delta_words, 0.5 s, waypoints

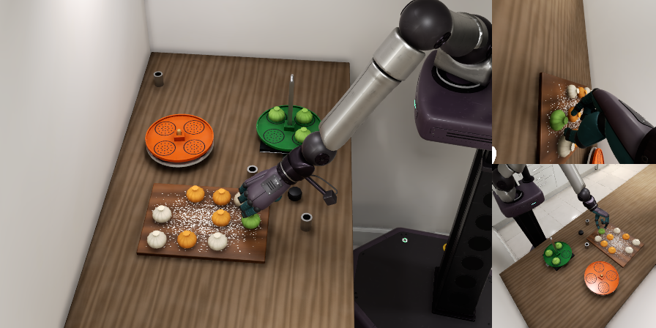R 12 1245 1102, -34 87 37, -74 0 -67, 15, tips 15 25 124, 15 68 126, 6 44 74, -10 41 66, -22 39 60. Base. Camera 1309, 0 71 71, 100 0 0

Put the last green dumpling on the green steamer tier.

R down 17 close 14t500508500i501487500m500500500r500500499l500500500 B500500500
